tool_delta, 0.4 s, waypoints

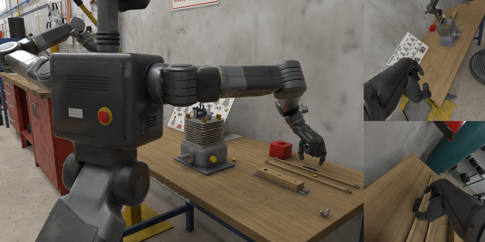R 487 428 1089, 2 100 -2, 63 -2 -77, 39, tips 15 10 125, 15 84 126, 6 43 74, -10 40 66, -21 39 59. L -362 120 1397, -1 100 0, -100 -1 -7, 12, tips 17 -28 106, 17 -67 108, 6 -43 74, -10 -40 66, -21 -39 59. Base. Camera 1233, 0 24 97, 100 1 0

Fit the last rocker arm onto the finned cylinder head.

R500495530501500498501t500500500i500500500m500500500r500500500l499500499 L500500500500500500501t500500500i500501500m500500500r500500499l500500500 B500500500
